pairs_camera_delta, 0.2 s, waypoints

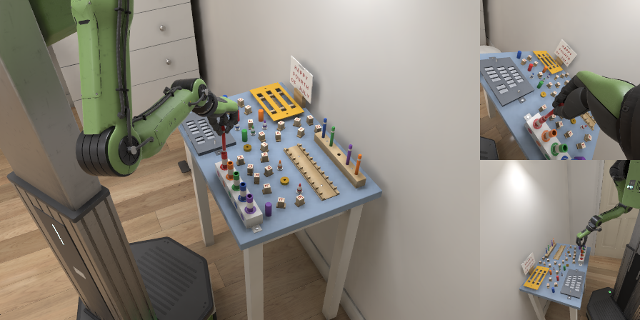R -50 -84 1175, 5 69 72, 67 -56 49, 0, tips 16 39 125, 24 51 126, 6 57 125, -10 41 60. Base. Camera 927, -4 -73 -69

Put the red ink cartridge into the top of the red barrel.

position x=+0 y=+2 z=+1 thumb thumb_x=+0 thumb_y=+2 thumb_z=-1 index index_x=+0 index_y=-2 index_z=+0 middle middle_x=+0 middle_y=-1 middle_z=+0 ring ring_x=+0 ring_y=+0 ring_z=+0 | base forward=+0 left=+0 turn_left=+0.0
